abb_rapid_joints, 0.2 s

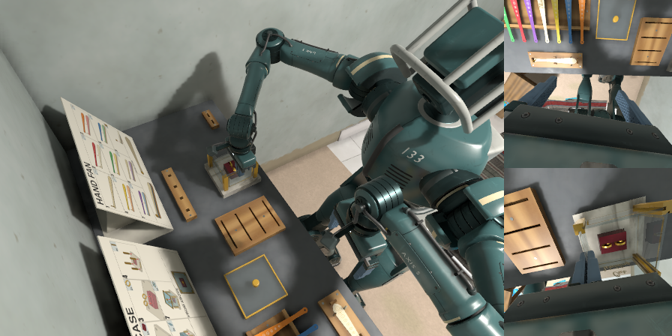R joints 89 53 -101 111 -95 79 47, 420 -226 868, -1 0 -100, 20 -98 0, 2. L joints 115 52 -87 130 116 -97 80, 307 172 1070, 0 0 -100, 0 -100 0, 110. Torso joints 369. Base. Camera 622 386 1768, -22 -55 -81, -95 32 4
T_ROB_R: MoveAbsJ [88.8,53.3,-101.3,111.2,-94.9,79.1,46.9], vmax, fine, tool0;
T_ROB_R: g_MoveTo 1.9;
T_ROB_L: MoveAbsJ [115.2,52.0,-87.4,129.7,116.4,-97.0,79.7], vmax, fine, tool0;
T_ROB_L: g_MoveTo 110.0;
Set_torso [369.4];
Set_base [0.0,0.0,0.0];

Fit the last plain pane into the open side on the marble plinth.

T_ROB_R: MoveAbsJ [88.3,53.2,-101.5,111.0,-95.3,78.6,47.0], vmax, fine, tool0;
T_ROB_R: g_MoveTo 0.0;
